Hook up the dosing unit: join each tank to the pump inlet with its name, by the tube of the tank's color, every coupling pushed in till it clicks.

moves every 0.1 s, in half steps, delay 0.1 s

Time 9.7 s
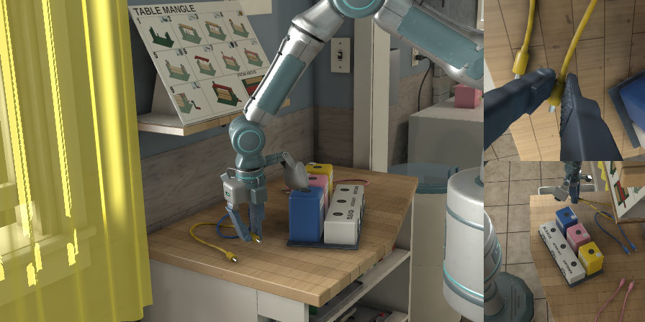C515 R498643601498599515584494553013e556505585

R532460476490470547500
R536460477489470549500
R540458479489470549500
R547454478490470547500
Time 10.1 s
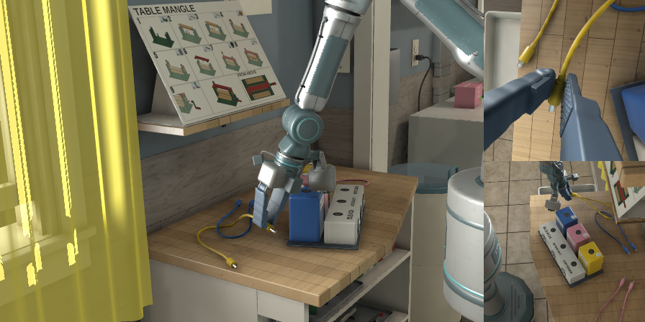C515 R505634597461592504567525570013e569490586

R552450477492466543500
R554446483491460539500
R555446490490454535500
R558444501489450530500
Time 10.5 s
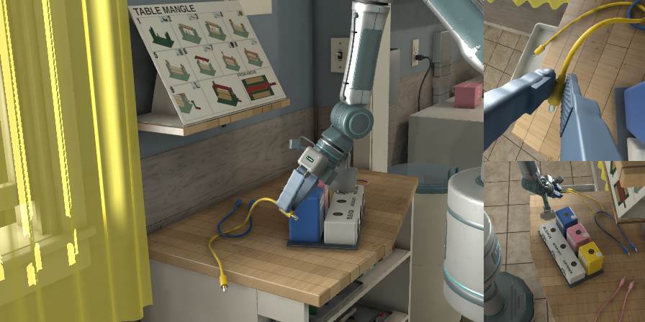C515 R516624593437576485536545582013e579483593

R563440512491450529500
R565440534493456529500
R563442556497462531500
R550452578502470533500
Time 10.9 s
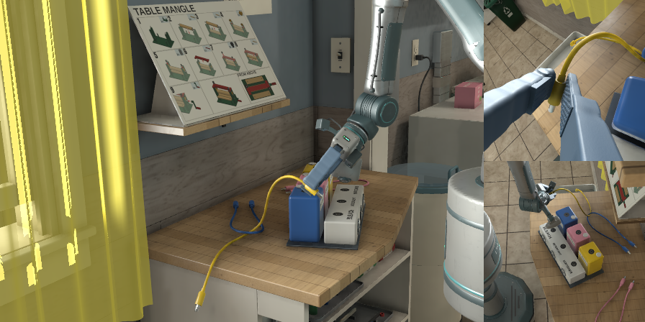C515 R529612597432561459496553585013e589480608

R538462594506480532500
R525470604507488530500
R518474608509492529500
R512480607509496529500
